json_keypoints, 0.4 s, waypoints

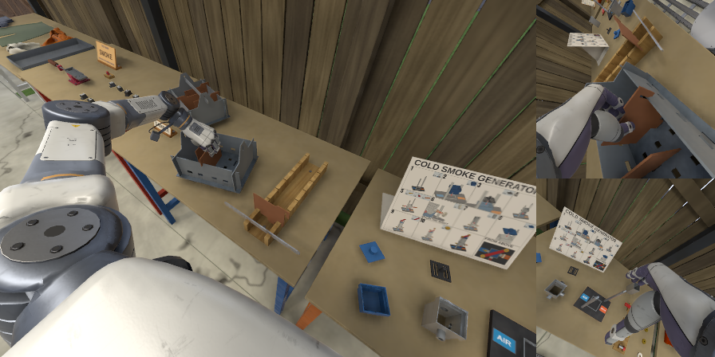R 363 -467 508, 0 0 -100, 100 0 0, 96, tips 15 -12 123, 21 106 124, 4 106 125, -13 107 122, -28 104 102. L 514 565 134, 27 1 -96, -10 100 -1, 0, tips 16 -40 125, 22 -53 125, 4 -52 125, -13 -49 122, -28 -49 109. Head 33 50. Camera 115 42 717, 54 35 -77, 54 -84 0
{"right": {"points": [363.0, -467.4, 627.7, 305.0, -467.4, 507.7, 421.0, -467.4, 507.7], "thumb": [14.9, -12.0, 123.1], "index": [21.1, 105.6, 124.2], "middle": [3.9, 106.3, 125.3], "ring": [-12.6, 106.7, 121.6], "little": [-28.1, 104.4, 102.2]}, "left": {"points": [482.3, 563.2, 249.1, 513.4, 574.8, 133.4, 515.3, 554.9, 133.6], "thumb": [15.9, -39.7, 124.6], "index": [22.0, -53.4, 125.4], "middle": [4.0, -51.6, 125.5], "ring": [-12.5, -49.2, 122.1], "little": [-27.6, -49.1, 109.1]}, "head": [0.574, 0.873]}

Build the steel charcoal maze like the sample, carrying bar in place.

{"right": {"points": [362.8, -467.8, 627.6, 304.8, -467.7, 507.6, 420.8, -467.8, 507.6]}, "left": {"points": [482.5, 562.8, 240.8, 513.7, 574.4, 125.1, 515.6, 554.5, 125.3], "thumb": [15.5, -57.8, 117.6], "index": [20.5, -43.1, 121.4], "middle": [4.3, -47.4, 123.4], "ring": [-11.9, -47.4, 121.0], "little": [-27.7, -49.1, 109.1]}}
